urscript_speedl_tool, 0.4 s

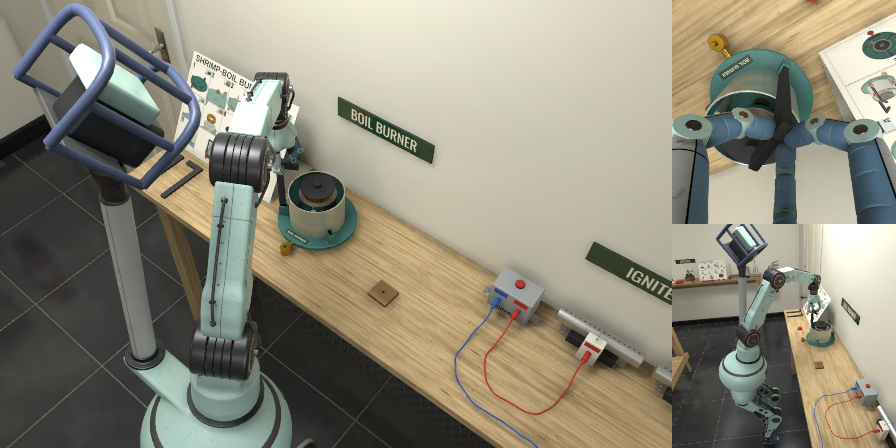R -140 1122 1145, 3 100 1, 11 -2 99, 5, tips 0 -16 133, 5 5 131, -6 5 131. Base. Camera 1330, 0 76 64, 100 0 0

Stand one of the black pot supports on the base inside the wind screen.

speedl(in_tool([-0.004, 0.001, 0.017, 0.00, 0.00, 0.00]), a=5)
rq_move(254)
set_thumb([0.001, 0.001, -0.003])
set_index([0.002, -0.001, 0.002])
set_middle([-0.003, -0.001, 0.003])
set_base([0.000, 0.000, 0.000])
